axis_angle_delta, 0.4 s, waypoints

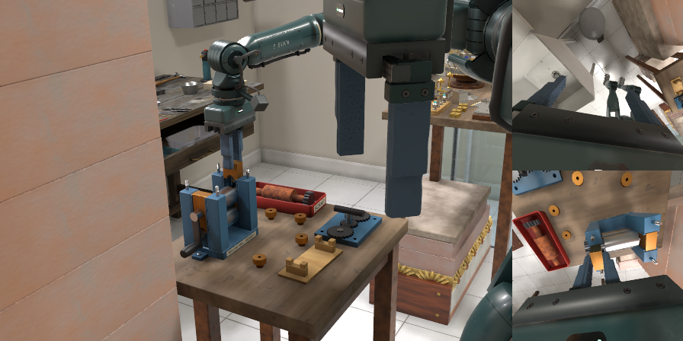R 503 -377 160, 1 0 -100, 64 77 1, 20. L 453 383 415, 0 0 -100, 0 -100 0, 110. Base. Camera 577 769 561, -10 -93 -35, -99 12 -4

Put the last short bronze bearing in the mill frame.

right position: 0.0 0.0 -1.6; rotation: 0.20 0.98 0.06 0.3; gripper: 0.0
left position: 0.1 -0.1 0.0; rotation: 0.48 0.88 -0.01 0.1
